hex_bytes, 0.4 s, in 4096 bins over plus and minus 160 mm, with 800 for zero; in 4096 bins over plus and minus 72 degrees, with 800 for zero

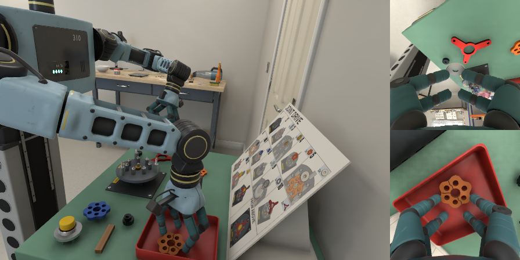R 1 382 384, 0 100 -1, -78 0 63, 50, tips 19 -32 131, 19 34 132, -19 24 130, -19 -21 130. L -114 284 803, -28 88 -37, 80 0 -59, 17, tips 19 17 109, 19 -16 109, -19 -13 107, -19 13 108. Base. Camera 403, 3 34 94, 100 -9 0

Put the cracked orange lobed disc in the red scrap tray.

7FB80580B8008008008318007A680A80088580A80082E7FF8007D97FF800800800800800800FC0800800800800800800800800800800800800800800800
